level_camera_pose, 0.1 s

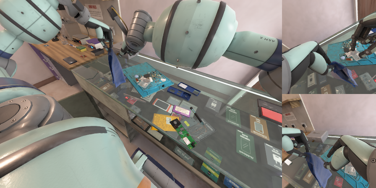R -86 189 449, -63 70 34, 48 1 88, 8, tips 15 30 124, 15 64 126, 7 43 74, -10 40 66. L -169 186 509, 11 99 -10, -61 -1 -80, 0, tips 18 -38 124, 16 -55 124, 6 -45 63, -10 -44 55. Camera 415, -1 72 69, 100 1 0
R478547362437570534548501588008t500500500i500500500m500500500r500500500 L458546377511599490439499420000t500500500i500500500m500500500r500500500

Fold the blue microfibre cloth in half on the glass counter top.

R479547362437570534548501588008i499500500 L458546377511599490440499420000t499486495i502513495r500501500
